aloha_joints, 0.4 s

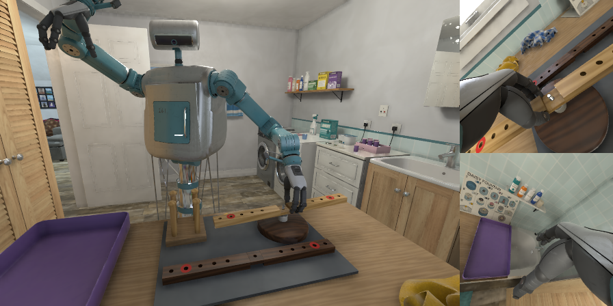R joints 123 20 -79 88 -96 99 -113, 469 -57 570, 0 0 -100, 100 0 0, 96, tips 15 -12 123, 21 106 124, 4 106 125. L joints -37 33 39 109 40 -53 19, 260 566 86, 6 -7 -100, -83 -56 -1, 30, tips 16 -23 124, 25 -68 126, 6 -68 125. Torso joints 459. Base. Camera 914 590 431, -91 -34 -25, -35 94 0
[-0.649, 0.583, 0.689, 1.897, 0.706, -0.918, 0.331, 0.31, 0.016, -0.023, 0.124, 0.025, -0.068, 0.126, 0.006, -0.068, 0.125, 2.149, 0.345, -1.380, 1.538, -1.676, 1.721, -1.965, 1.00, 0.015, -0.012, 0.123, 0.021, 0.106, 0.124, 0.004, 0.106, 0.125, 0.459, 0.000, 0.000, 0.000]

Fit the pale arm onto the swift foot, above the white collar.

[-0.639, 0.575, 0.670, 1.874, 0.695, -0.894, 0.322, 0.16, 0.019, -0.054, 0.113, 0.022, -0.051, 0.120, 0.006, -0.055, 0.120, 2.149, 0.346, -1.380, 1.539, -1.676, 1.721, -1.965, 1.00, 0.015, -0.012, 0.123, 0.021, 0.106, 0.124, 0.004, 0.106, 0.125, 0.459, 0.000, 0.000, 0.000]
